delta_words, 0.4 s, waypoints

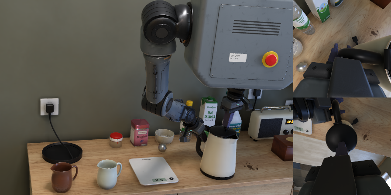R 408 720 1694, -10 99 11, 74 0 68, 0. L 329 843 1797, 49 73 48, 68 2 -74, 27. Camera 1761, 3 35 94, 100 -8 0

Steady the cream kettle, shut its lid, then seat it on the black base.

R right 5 up 41 near 3 cw 1 open 1 L left 2 up 6 away 1 tipnear 1 tipright 1 close 27
